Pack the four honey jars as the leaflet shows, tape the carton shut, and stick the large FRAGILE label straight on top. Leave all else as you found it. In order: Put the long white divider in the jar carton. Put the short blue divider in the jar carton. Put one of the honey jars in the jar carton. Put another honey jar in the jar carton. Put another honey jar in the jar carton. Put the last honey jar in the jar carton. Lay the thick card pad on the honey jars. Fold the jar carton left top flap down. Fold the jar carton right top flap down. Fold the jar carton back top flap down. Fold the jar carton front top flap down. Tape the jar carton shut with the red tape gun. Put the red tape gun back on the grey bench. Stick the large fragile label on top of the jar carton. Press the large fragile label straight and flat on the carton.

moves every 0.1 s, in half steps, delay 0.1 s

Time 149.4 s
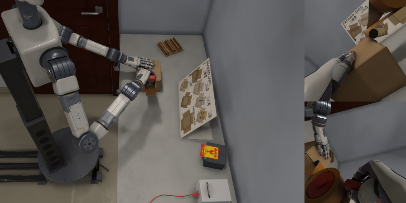C555 R519815512565569532496461592016t517528625i520560624m504559625r488556619l476550606e444808410 L503870570538592501408538498030t555396574i527356597m504346602r482355597l460377585e386812588

R501462560458500500500 Li500503503r500502502l501502502
R501470563458500500500i500485494 Lm501513511r500501501
R499472564458500500500
R499474564458500500500t500534486e591470597 Lm501512511r500502502l500502502
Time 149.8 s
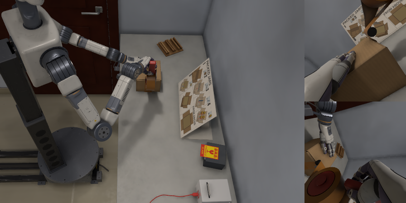C555 R519807522565575511496488599016t518529625i520561624m504559625r488556619l476550606e459811428 L504870570538592501408538498029t555396574i527356597m504347601r482355597l460377585e386812588

R499478564458500500500e585460599 Lm501512512l500502503
R502486565458500500500
R501496570458498500500 Ll500502502
R500502573458498500500e553452602
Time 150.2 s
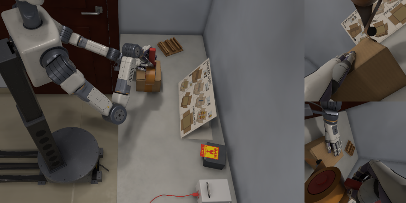C555 R519803533565575490496516599015t518530625i520561625m504560625r488556619l476549606e474805448 L504870570538592501408538498029t555396574i527356597m504347601r482355597l460378586e386811588

R499506574457500498500e558434596 Lm501513513l500501501
R501506570459500497500e556422590
R501508570460500499500e546418593 Lm501513513
R501506563464500501500e533424585 Lm501512512
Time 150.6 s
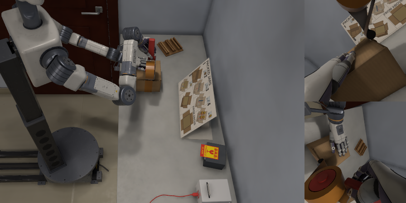C555 R518804548567567467497546589015t519531625i520563625m504560625r488555619l476549606e487789472 L504870570538592501408538498029t555396574i527356597m504347602r482355597l460377585e386812588

R500504539476500500500e518450556
hold
R503500500r500495497l502498499 Lm501512512
Rr500493497l502496498 Lr500503503l500501501
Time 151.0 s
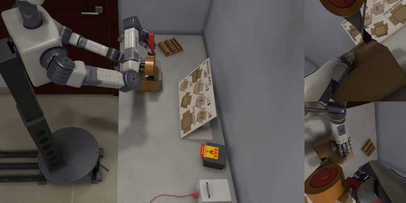C555 R518805554567562458497558581015t521532624i520563625m504560625r488554619l477548605e489783479 L504870570538592501408538498030t555396574i527356597m505347602r482355597l460377585e386812588

Rt496531486r501493496l502495497
R503506510491492504500r501493496e507482510
R503512522478484511500t494531486m500493497e516458523
R506518525476482512500l502499499e518450529
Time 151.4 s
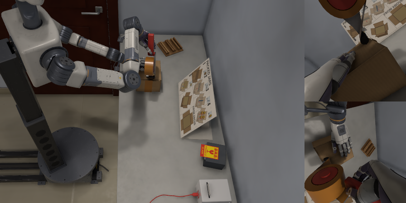C555 R518805554567562459495559581014t522531624i520563625m504559625r489551617l477545603e489783479 L504870570538592501408538498030t555396574i527357597m504347602r482355597l460377585e386812588

R505522521483486510500e510464525
R502524513490492507500e504482512
R502520506495496503500e503488505 Ll500500499
R502518513e504484509 Ll500499499
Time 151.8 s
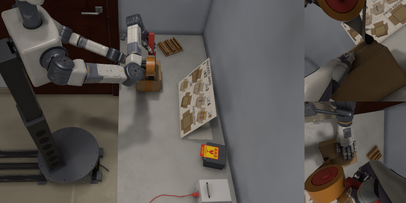C555 R519808558567561458484568572015t522531625i520563625m504558624r488551617l477545603e492775484 L503870570538592501408538498030t555396574i527356597m504346602r482355597l460378586e386812588

R504512527e502476520
R502504545e500466534 L494520502
R500500549e495470538 L494516502
R500502539r501493496l503496498 L492500503
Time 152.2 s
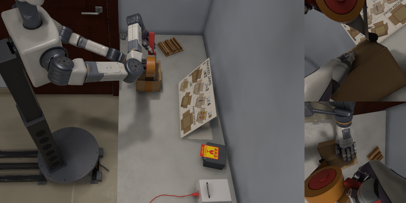C555 R519810562567560457483569570015t520529625i520561624m504558624r488552617l476547604e492771487 L504870570538592501408538498030t555396574i527356597m504346602r482355597l460377585e386812588

Rt496533486 L488478501r500503504
L464468501
Ri500485494 L434470497i500499499m500510509r500499499
R500494497 L404480499i500498498m500506505r500498497
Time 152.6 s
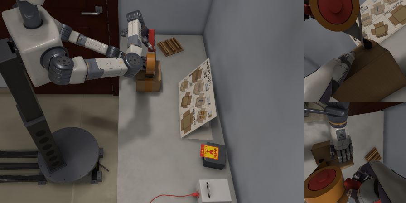C555 R519810567567561457483569571015t520529625i520561624m504558624r489552617l476547604e491768492 L499865570535594501406535498024t555396574i527359599m505356611r482358601l460377585e380810593

R499486498 L393484497m499498498r500497497
R500484500 L388486498m499492493e396496527
L388486498m499491491e397490524
L388488498i500500499m500491491e397484521
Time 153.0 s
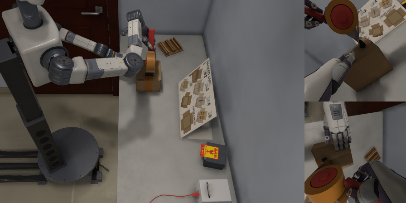C555 R518808567567561457483568571015t521530625i520562625m504558624r489551617l477545604e491768491 L481862570534594501406534498025t555396574i527357597m505356611r482355597l460377585e365811597

L387488496r500499499e397480514
L417490497r500499498e425482509
L460496499m500499499e465490503
L493500500e494496502
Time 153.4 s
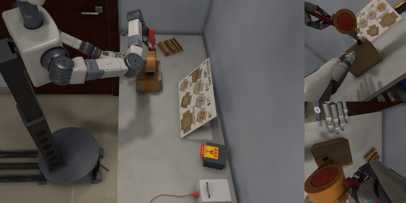C555 R519808567567561458483568572015t522530624i520562625m504558624r489551617l477544603e492768491 L461860569534594501406534498029t555396574i527357597m505347602r482354597l460377585e347807600

Rl502499499 Lr500499498e501500502
hold
hold
Lr500498497
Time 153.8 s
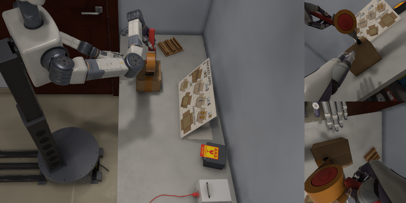C555 R519808567567561458483568572015t522530624i520562625m504558624r489551617l477544603e492768491 L460860569533594501406533498029t555396574i527357597m505347602r483357600l460377585e346807600

L497500500
hold
hold
hold
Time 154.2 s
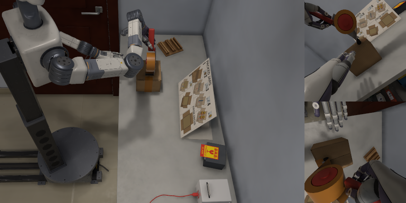C555 R519808567567561458483568571015t522530624i520562625m504558624r489551617l477544603e492768491 L460860569533594501406533498029t555396574i527357597m505347602r483358601l460377585e346807600

hold
R500498497
R504498495 B500500502
R504498492497502500500 B500500504
R505500489 B500500505
R505498487499504498500 B500500506
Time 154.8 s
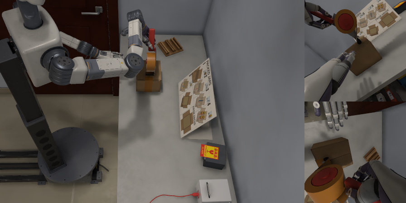C555 R519808567567561458483568571015t522530624i520562625m504558624r489551617l477544603e492768491 L460860570533594501406533497029t555396574i527357597m505347602r483358601l460377585e345807600

R509498481500504500500 B500500508
R511498480500504500500 B500500509
R511498478498504501500 B500500511
R512498475498506501500 B500500512
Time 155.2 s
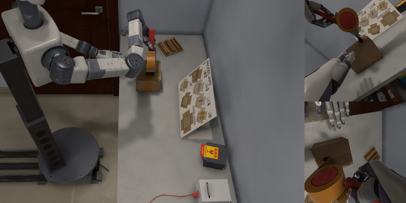C555 R519808567567561458483568571015t522530624i520562625m504558624r489551617l477544603e493768491 L458860571533594501406533495029t555396574i527357597m505347602r483358601l460377585e343807599

R512498472498506501500 B500500513
R514498471499506498500 B500500514
R516500467499506498500 B500500515
R517500466499508498500 B500500516
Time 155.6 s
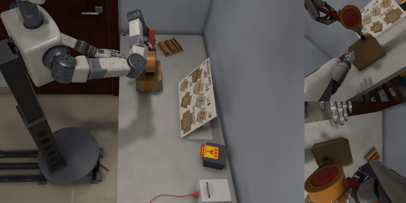C555 R519808567567561457483568571015t522530624i520562625m504558624r489551617l477544603e496769491 L455860575533594503406533491029t555396574i527357597m505347602r483358601l460377585e338807598

R519498462498508501500 B500500517
R520498459498508501500 B500500519
R522498458498508501500 B500500520
R522498455499510498500 B500500521
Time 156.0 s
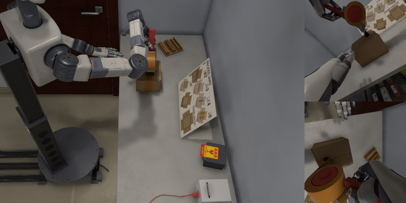C555 R519808566567561457483568571015t522530624i520562625m504558624r489551617l477544603e498769491 L451860578533594504407533487029t555396574i527357597m505347602r483358601l460377585e334807596

R522498455499510498500 B500500521
R523498452500510500500 B500500522
R524498451498510501500 B500500523
R525500448498510501500 B499500523
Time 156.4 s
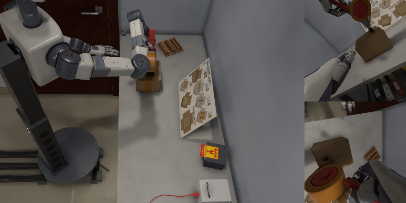C555 R519808566567561457484568571015t522530624i520562625m504558624r489551617l477544603e500770491 L446860583533594506408533482029t555396574i527357597m505347602r483358601l460377585e327807593

R525500448497510500500 B499500524
R525498445499510498500 B500501524
R526498447500512500500 B500501525
R528498446500512500500 B500500525
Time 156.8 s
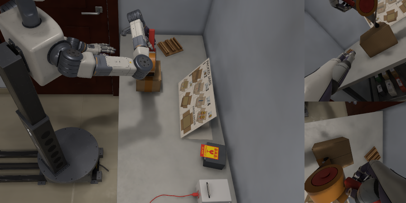C555 R519808566567561457483568571015t522530624i520562625m504558624r489551617l478544603e504770492 L438860588532594509409533474029t555396574i527357597m505347602r483358601l460377585e319807589

R527500444498512501500 B500500526
R527498442497512500500 B500500526
R527498444498512501500 B500500526
R527498444500510500500e515492448 B500500526
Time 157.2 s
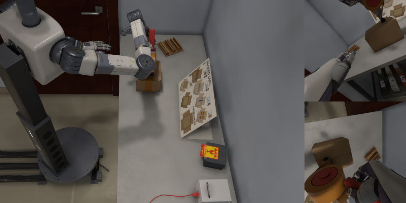C555 R519808566566561457484568571015t522530624i520562625m504558624r489551617l477544603e506770492 L432860592532594511411533469029t555396574i527357597m505347602r483358601l460377585e313807586

R527500444500510500500e516488447 B500500526
R528498443499512498500e515490448 B500500526
R528500443497512500500 B500500526
R527498444497512500500 B500500526
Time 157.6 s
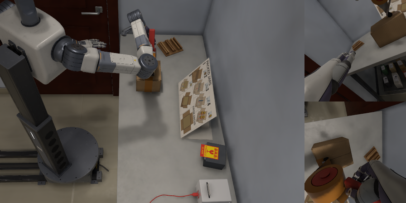C555 R519808566567561457483568571015t522530624i520562625m504558624r489551617l477544603e509769492 L424860596531594513414533462029t555396574i527357597m505347602r483358601l460377585e307807581

R528498446498510501500 B500500525
R526498447500510500500 B500500525
R526498447500510500500 B500500524
R524498447499512498500 B500500524
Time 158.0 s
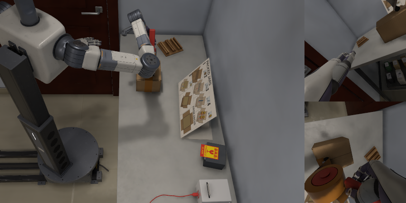C555 R520808566566561457483568571015t522530624i520562625m504558624r489551617l477544603e512768492 L416860599530594516417533456029t555396574i527357597m505347602r483358601l460377585e300807575

R525498448497512500500 B500500523
R524500451498510501500 B500500522
R524500454500508500500 B500500522
R522498455500508500500 B500500521
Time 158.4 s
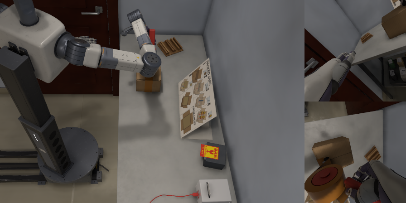C555 R520808565566561457484568571015t522530624i520562625m504558624r489551616l478544603e513766492 L409860602529594517420533450029t555396574i527357597m505347602r483358601l460377585e295807570

R520498456500510500500 B500501520
R520498459498510501500 B500501519
R519500462497508500500 B499500518
R518498463499506498500 B499500517
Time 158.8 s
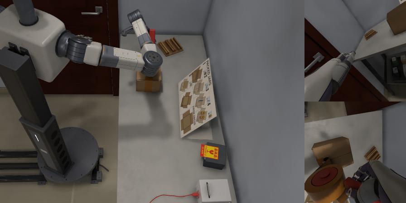C555 R519808566566561457484568571015t522530624i520562625m504558624r489551616l478544603e515763493 L402860604527594519424533445029t555396574i527357597m505347602r483358601l460377585e289807564

R518498463500506500500 B500500516
R517498466500508500500 B500500515
R514500471 B500500514
R512500475497506500500 B500500513
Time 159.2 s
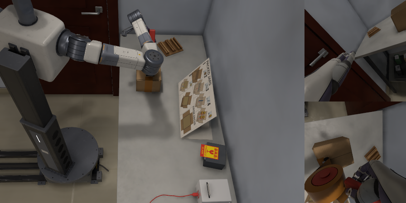C555 R520808565566561457484568571015t522530624i520562625m504558624r489551616l478544603e516762492 L397860604526594520426533442029t555396574i527357597m505347602r483358601l460377585e287807561

R510498476 B500500512
R511498478500506500500 B500500510
R511498480500504500500 B500500508
R508498484500504500500 B500500507
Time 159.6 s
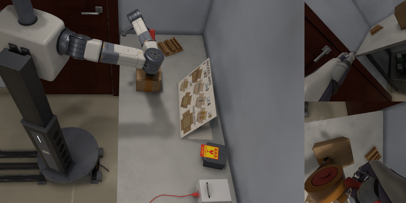C555 R519808565566561457484568571015t522530624i520562625m504558624r489551616l478544603e516760493 L393860605526594521428533439029t555396574i527357597m505347602r483358601l460377585e285807558

R505498487 B500500506
R503498490 B500500505
R503498493 B500500503
hold
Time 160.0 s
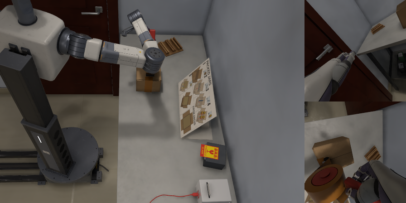C555 R520808565566561457484568571015t522530624i520562625m504558624r489551616l478544603e517758492 L391860606525594522429533438029t555396574i527357597m505347602r483358601l460377585e283807556

hold
hold
R493506507493500500500
R490514517487498502500
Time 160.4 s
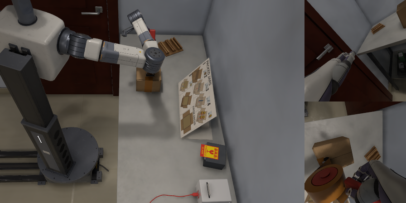C555 R520808565566561457483568571015t522530624i520562625m504558624r489551616l478544603e517758492 L391860606525594522429533438029t555396574i527357597m505347602r483358601l460377585e283807556

R490516527
R494516533494500502500
R498510546
R498506556
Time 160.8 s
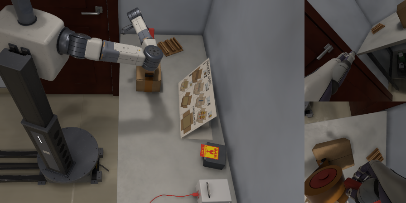C555 R518810570566559453482573566015t521529625i521561624m504557624r489551617l477545604e516762499 L391860606525594522429533438029t555396574i527357597m505347602r483357601l460377585e283807556

R498502563
R499502564
R499502564
R501502563
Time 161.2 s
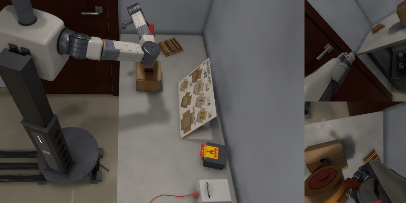C555 R518811582566558453482573566015t521529625i521561624m504557624r489551617l477546604e513766510 L391860606525594522429533438029t555396574i527357597m505347602r483357601l460377585e283807556

R499504562
R499504562500498500500
R499504562
R499502562
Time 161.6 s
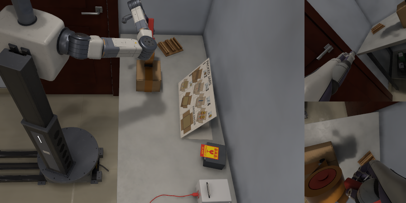C555 R518811594566558452482574565015t521529625i521561624m504557624r489552617l477546604e508768522 L391860606525594522429533438029t555396574i527357597m505347602r483357601l460377585e283807556

R498502560503500500500
R499502557500500500500
R499504554497500500500
R499508554493500500500
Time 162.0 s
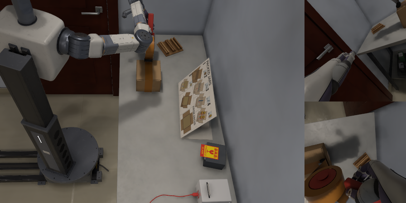C555 R518811605566557451482575564015t521529625i521561624m504558624r489552617l477546604e503768533 L391860606525594522429533438029t555396574i527357597m505347602r483357601l460377585e283807556

R499516557483500500500
R500520559473500500500
R497516548473498500500l502498498
R495510535480498499500l502496497
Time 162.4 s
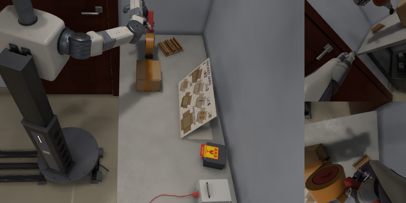C555 R518815616566551444482582554014t523531624i520563625m504558624r489550616l478544603e492766549 L391860606525594522429533438029t555396574i527357597m505347602r483357600l460377585e283807556

R497508527484498499500l502495497
R498508526484500499500t493531487
R498504518484500499500r500495497
Rr500494496l502498498
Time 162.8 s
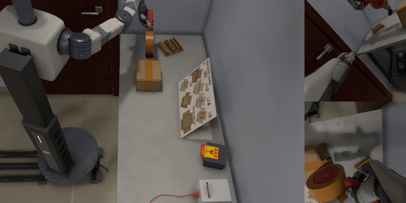C555 R518817621566544439482588544014t523531624i520563625m504557624r489549616l478541602e476761563 L391860605525594522429533438029t555396574i527357597m505347602r483357600l460377585e283807556

R496496501
hold
hold
R502498496497500500500
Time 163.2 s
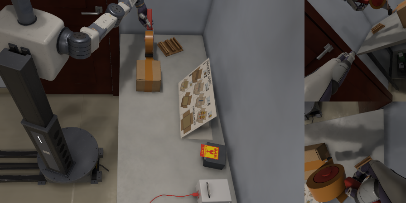C555 R517817622566542438483589542014t523531624i520563625m504557624r488548615l479542601e465757569 L391860606525594522429533438029t555396574i527357597m505347602r483357600l460377585e283807556

Re508502494
hold
hold
hold
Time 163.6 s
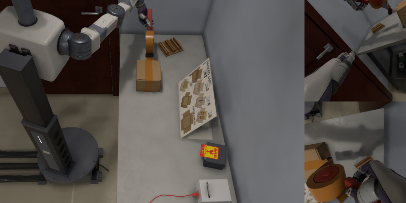C555 R517817622567542438483589542014t523531624i520563625m504557624r488548615l479542601e467758569 L391860606525594522429533438029t555396574i527357597m505347602r483357600l460377585e283808556

R505498494 B500500501
R507500490498502501500e517504490 B500500504
R510498486e542506480 B500500507
R513498481497504500500e552508470 B500500509
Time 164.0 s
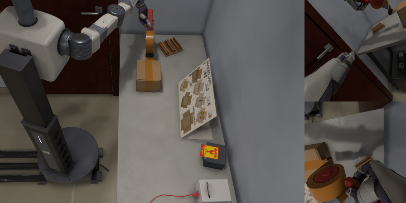C555 R517817622566542438482589542014t523531624i520563625m504557624r488548615l479542601e467758569 L390860606525594522429533437029t555396574i527357597m505347602r483357600l460377585e283808556

R519496475497506500500e545504473 B500500511
R524498468497506500500e545504470 B500500514
R529496465498506501500e547502467 B500500516
R531498461498508501500 B500500518
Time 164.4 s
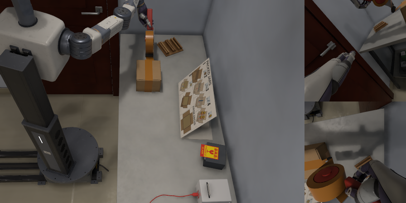C555 R517817622567542438482589542014t523531624i520563625m504557624r488548615l479542601e477759566 L386860606524594523432533435029t555396574i527357597m505347602r483357600l460377585e280808552

R534498459498510501500 B500500519
R538498456497510500500 B500500521
R541498454497510500500 B500500522
R541498451499510498500 B500500523
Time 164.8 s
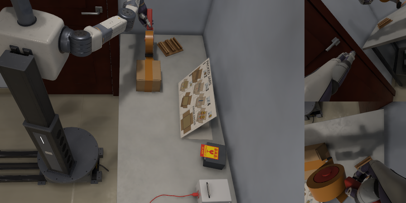C555 R517817622566542438482589542014t523531624i520563625m504557624r488548615l479542601e481760566 L380860607523594524436533431029t555396574i527357597m505347602r483357600l460377585e278808548

R543498450500510500500 Lr500497497 B500500524
R545498449498510501500 B500500524
R546498448498510501500 B500500525
R544498447497510500500 Lr500499498 B500500525
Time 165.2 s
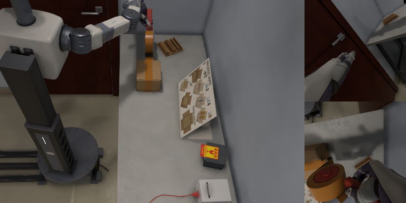C555 R517817623566542438482589542014t523531624i520563625m504557624r488548615l479542601e486760565 L372860607521594526440533427029t555396574i527357597m505347602r483355597l460377585e274808541

R545498449497510500500 Lr500500499 B500500524
R543496450497510500500 Lr500501500 B500500523
R543496453498510501500 Lr500501501 B500500523
R539498455500510500500 B500500522
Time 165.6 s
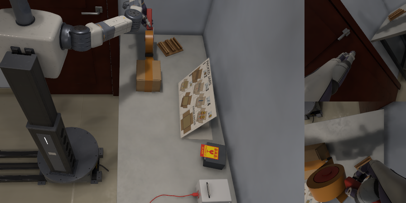C555 R517817623567542438482589541014t523531624i520563625m504557624r488548615l479542601e490760565 L364860606519594527446533423029t555396574i527357597m505347602r483355597l460377585e271808534

R537498459499508498500 B500500520
R534498461497508500500 B500500518
R529498465498506501500 B500500516
R527498469498506501500 B500500515
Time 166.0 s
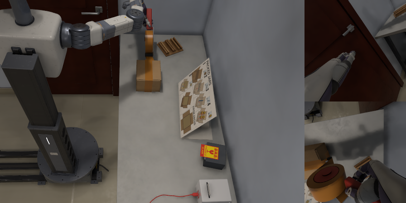C555 R516817623567542438482589542014t523531624i520563625m504557624r488548615l479542601e493760565 L358860606518594528450533420029t555396574i527357597m505347602r483355598l460377585e269808528

R523498474497506500500 B500500512
R518498480 B500500510
R511498485497504500500 B500500507
R507498490 B500500505
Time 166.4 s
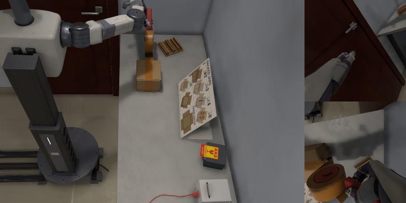C555 R516817623567542438482589541014t523531624i520563625m504557624r488548615l479542601e494760566 L354860605517594529453533418029t555396574i527357597m505347602r483355598l460377585e267808523

R505496494
R502496496500500500500
hold
R497498500
